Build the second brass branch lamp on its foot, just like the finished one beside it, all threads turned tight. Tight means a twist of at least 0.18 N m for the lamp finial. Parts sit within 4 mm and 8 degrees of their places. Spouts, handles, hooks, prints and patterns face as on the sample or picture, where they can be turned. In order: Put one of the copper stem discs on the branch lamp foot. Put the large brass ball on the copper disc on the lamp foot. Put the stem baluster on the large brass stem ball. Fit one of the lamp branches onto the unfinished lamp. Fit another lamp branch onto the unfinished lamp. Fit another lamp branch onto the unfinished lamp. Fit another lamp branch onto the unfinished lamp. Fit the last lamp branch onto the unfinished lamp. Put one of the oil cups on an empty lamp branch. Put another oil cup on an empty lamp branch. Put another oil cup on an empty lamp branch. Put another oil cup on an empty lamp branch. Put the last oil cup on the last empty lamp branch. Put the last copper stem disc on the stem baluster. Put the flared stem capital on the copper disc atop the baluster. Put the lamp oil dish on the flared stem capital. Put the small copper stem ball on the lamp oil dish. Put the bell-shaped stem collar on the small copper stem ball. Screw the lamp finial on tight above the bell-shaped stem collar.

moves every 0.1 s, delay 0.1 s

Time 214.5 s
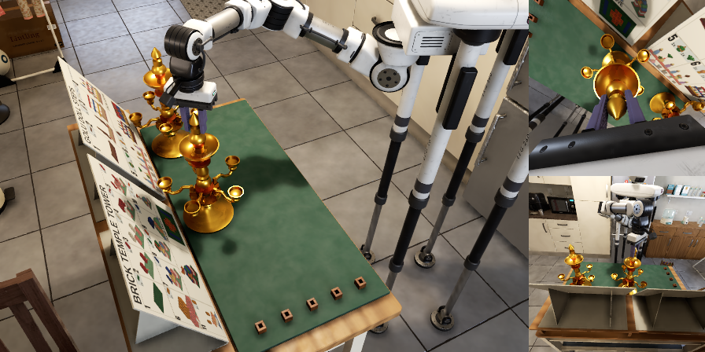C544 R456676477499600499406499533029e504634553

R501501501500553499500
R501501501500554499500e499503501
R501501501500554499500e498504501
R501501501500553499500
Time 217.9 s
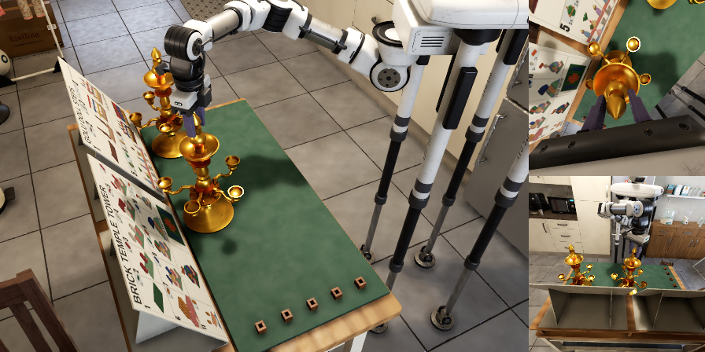C544 R456676478500600500528500596039e503636553

R501500500500447500500
R500500500500447500500e496512500
R500500500500446500500
R499501500500446500500
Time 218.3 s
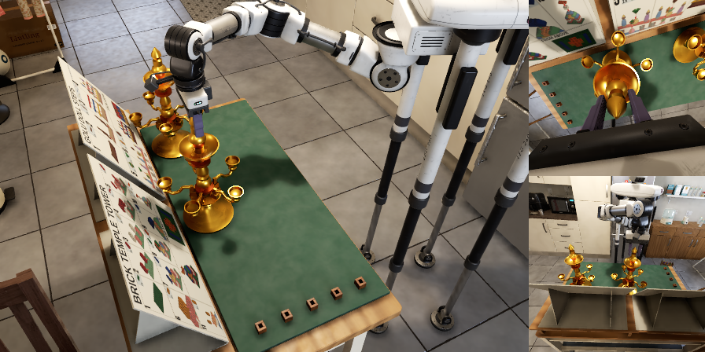C544 R456676478500600500443500582039e501641553

R500500500500447500500
R500500500500447500500
R500500500500447500500
R500500500500447500500e502496501
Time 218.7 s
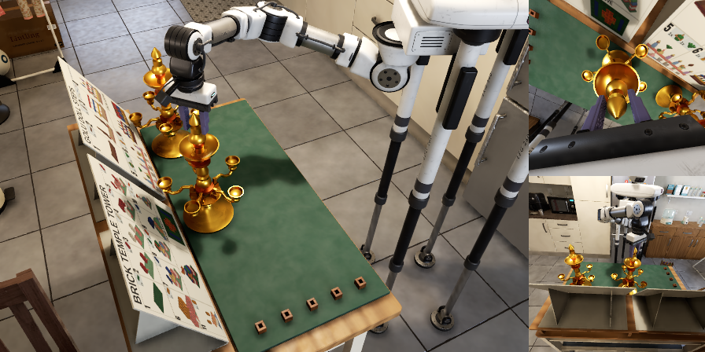C544 R456676478499600500402500518039e500644552

R500500500500447500500
R500499500500446500500
R500500499500446500500
R500501500500447500500e501498501
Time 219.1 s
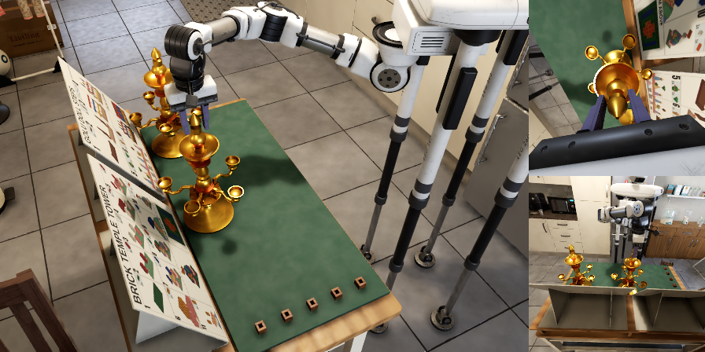C544 R456676478499600500413499451039e501644552

R500500500500447500500e502494501
R500499501500447500500
R500500500500447500500
R500501500500446500500e499503500
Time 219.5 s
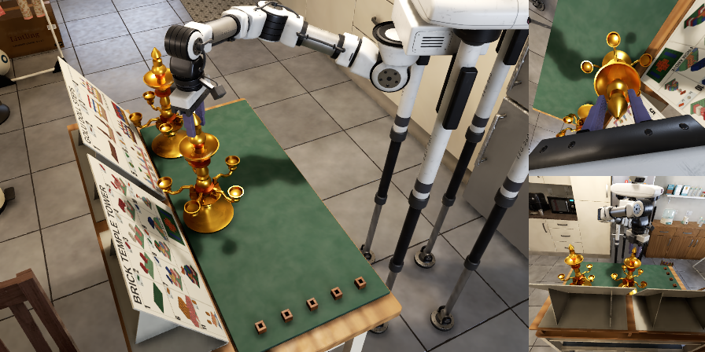C544 R456676478499600500472500404039e501643553

R500500500500446500500e502494501
R500499500500448500500
R500500500500455500500
R500501500500464500500
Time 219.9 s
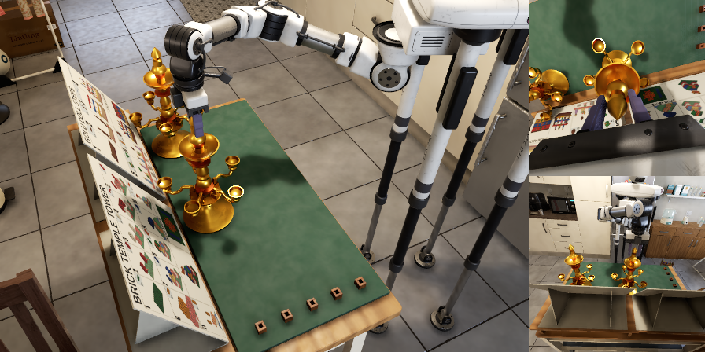C544 R456676478500600500553500415039e501644553

R500500500500479500500
R500500500500492500500
R500500500
R500500500500500500461
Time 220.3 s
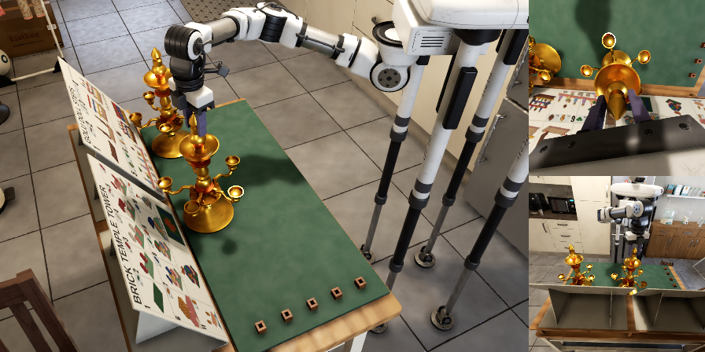C544 R456676478500600499568500427039e500644553

hold
hold
hold
hold
hold
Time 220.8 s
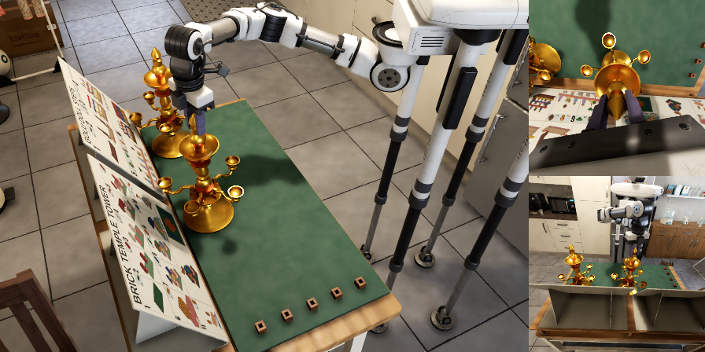C544 R456676478500600499568500427029e500644553

R500500500500503500500
R500500500500517500500
R500501500500532500500
R500501500500544500500
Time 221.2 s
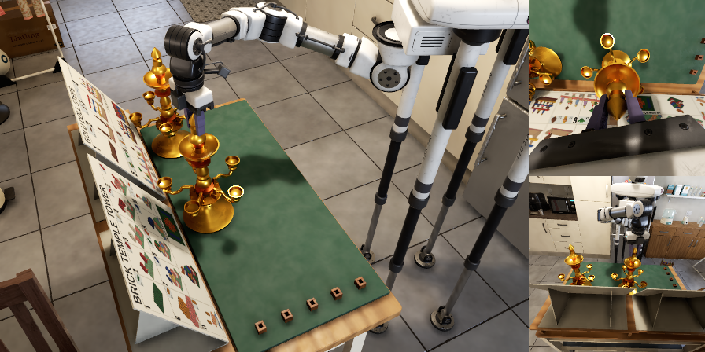C544 R456676478499600499555500417029e501643553

R500501500500551500500
R500501500500553500500
R500501500500553500500
R500501501500554500500
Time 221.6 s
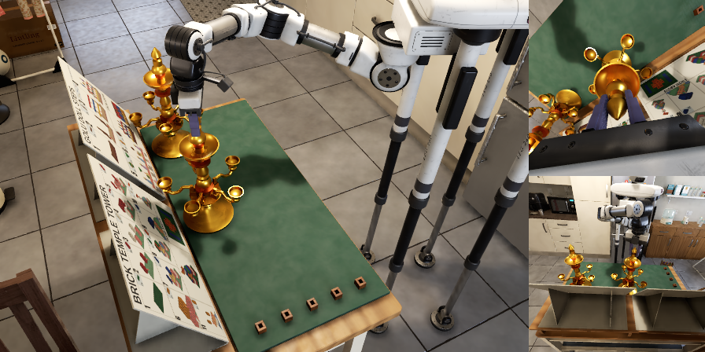C544 R456676477499600500485499401029e502640553

R500501501500554500500
R500501501500554500500
R500501501500554500500
R500501501500553500500
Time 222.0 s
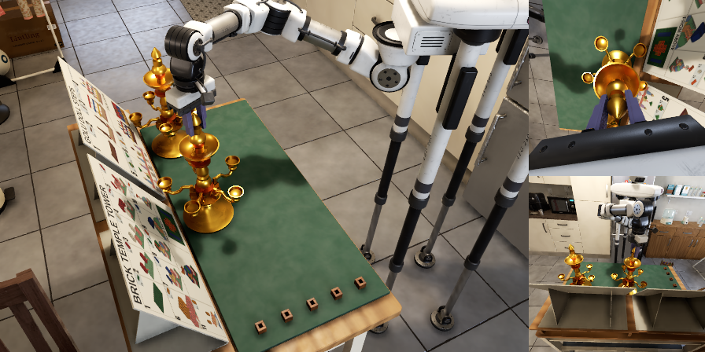C544 R456676477499600500425499433029e503638553

R500501501500553500500e506488500
R500501501500554500500
R500501501500554500500e501498501
R501501501500554500500
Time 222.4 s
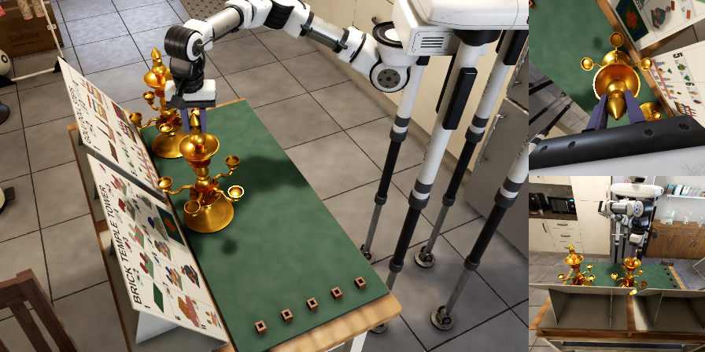C544 R456676477499600500401499516029e505633553

R501501501500554500500
R501501501500553500500e499503501
R501501501500553499500
R501501501500554499500
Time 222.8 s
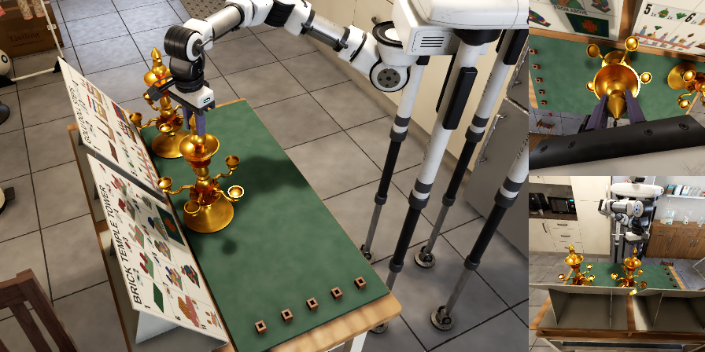C544 R456676477499600500441500581029e505633552

R501501501500554500500e499502501
R501501501500553500500
R501501501500553500500e500501502
R501501500500554500500e499504502
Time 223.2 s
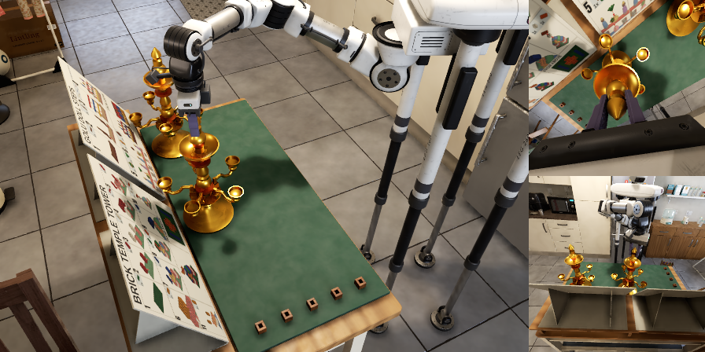C544 R456676477499600500507500600029e505633552

R501501500500554500500
R501501500500553500500e501498500
R501501500500553500500e499503502
R501501500500554500500
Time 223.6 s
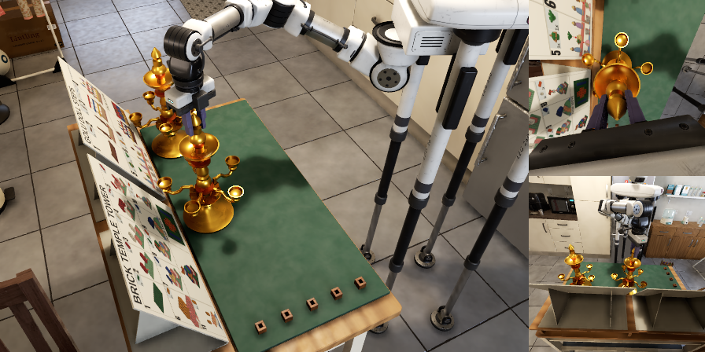C544 R456676478499600500581500558029e505633553

R501501500500553500500
R501501500500546500500
R500501500500536500500
R500501500500521500500
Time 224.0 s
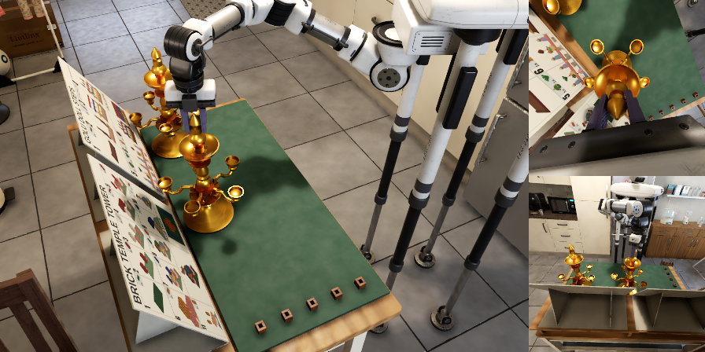C544 R456676478500600500600500490029e506630552

hold
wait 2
R500501500500500500510
hold
hold
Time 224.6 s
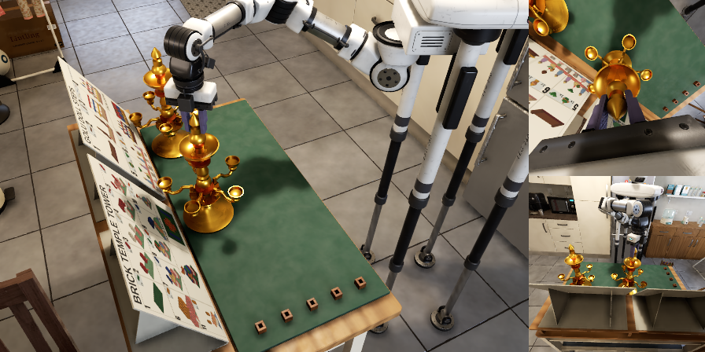C544 R456676478500600500597500478029e507629552

hold
hold
hold
R500500500500491500500
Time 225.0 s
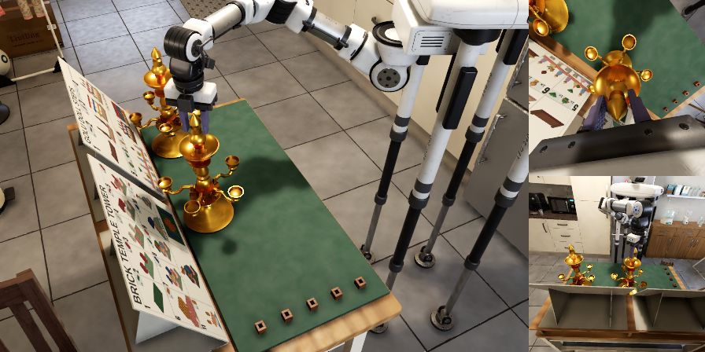C544 R456676478500600500598500478039e506629552

R500500500500475500500e496509501
R500500500500461500500
R500500500500452500500
R500499499500448500500
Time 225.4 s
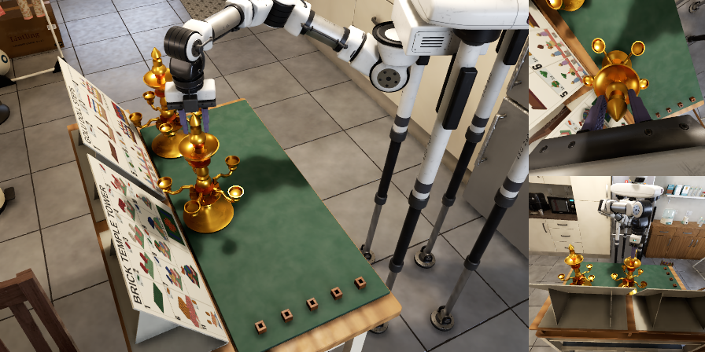C544 R456676478500600500596500528039e505633553

R500500499500446500500
R500500500500446500500
R500500500500446500500
R500500500500447501500
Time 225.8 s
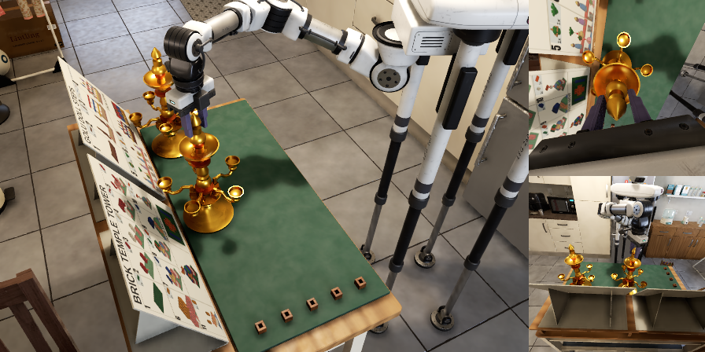C544 R456676478500600500547500588039e503637553

R500500500500447500500
R500500501500446500500
R500500500500446500500
R500501500500447500500
